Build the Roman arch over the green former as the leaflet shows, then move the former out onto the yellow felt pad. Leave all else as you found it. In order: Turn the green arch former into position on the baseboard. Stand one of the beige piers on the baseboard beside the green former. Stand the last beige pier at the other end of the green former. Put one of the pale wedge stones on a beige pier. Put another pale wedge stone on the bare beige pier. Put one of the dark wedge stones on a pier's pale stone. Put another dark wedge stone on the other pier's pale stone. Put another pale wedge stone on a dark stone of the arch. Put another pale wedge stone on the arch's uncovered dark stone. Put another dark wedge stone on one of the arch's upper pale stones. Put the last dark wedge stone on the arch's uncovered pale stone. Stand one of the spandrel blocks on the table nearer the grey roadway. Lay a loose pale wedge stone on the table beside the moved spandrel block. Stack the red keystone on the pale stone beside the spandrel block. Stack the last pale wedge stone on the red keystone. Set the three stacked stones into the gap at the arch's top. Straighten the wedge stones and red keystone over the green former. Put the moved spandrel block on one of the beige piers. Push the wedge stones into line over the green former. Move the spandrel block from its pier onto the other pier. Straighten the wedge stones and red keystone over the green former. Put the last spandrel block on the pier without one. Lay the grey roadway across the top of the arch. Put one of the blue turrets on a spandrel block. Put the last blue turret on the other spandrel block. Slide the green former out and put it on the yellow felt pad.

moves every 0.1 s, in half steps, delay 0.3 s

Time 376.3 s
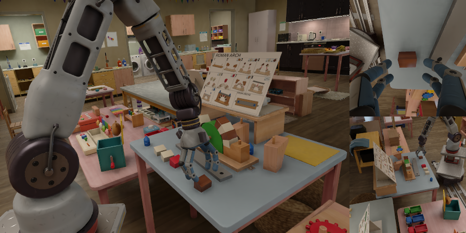C518 R514599414515597481580499559067t518459647i518542647m482541647r482458647e464459394

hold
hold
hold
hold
R501512498t500504500i500497500m500496500r500504500
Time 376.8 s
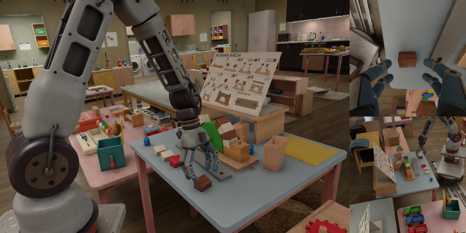C518 R514599414515597481580499559067t518459647i518542647m482541647r482458647e464459394

R501526498t500505500i500495500m500495500r500505500
R500536500t500505500m500495500r500505500
R500534500t500505500i500495500m500495500r500505500
R500530500t500505500i500495500m500495500r500505500
R500522500t500505500i500495500m500495500r500505500
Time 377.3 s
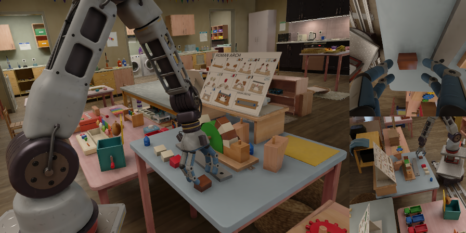C518 R514603414515597481581499559059t518463647i518538647m482537647r482463647e467461396

R500516500t500505500i500495500m500495500r500505500
R500510500t500505500i500495500m500495500r500505500
Rt500505500i500495500m500495500r500505500
Rt500501500i500498500m500498500r500502500
Rt500506498i500490498m500491498r500509498
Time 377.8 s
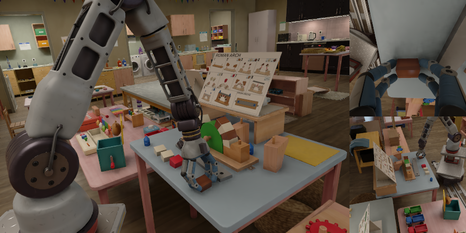C518 R514609414515597481581499559046t518470647i518532647m482531647r482469647e471464399

Rt500512496i500483495m500483495r500517495
Rt500515496i500478494m500479494r500521494
R500498500i500479494
R500480500501500502500t500514496
R502456501503500503500
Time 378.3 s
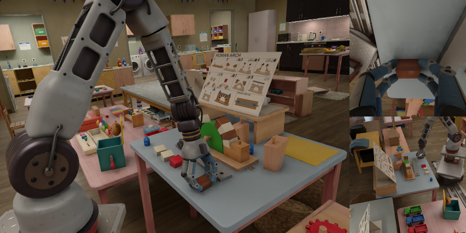C518 R514609414515597481580499559042t518472646i518530647m482529646r482471646e471464399

R504426507511500505500
R505408518518502510500
R510400535523504513500
R513404552523504515500
R518414570523502515500
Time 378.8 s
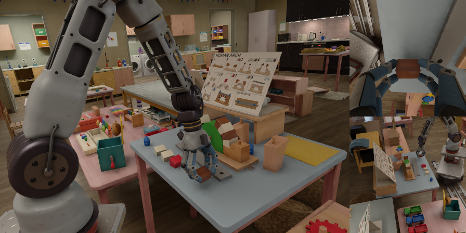C518 R515596416511599488581498559042t518472646i518530647m482529646r482471646e463457391

R521426582524502516500
R525442591524504516500
R525452595524504516500
R526460602523504515500
R527462602523502515500
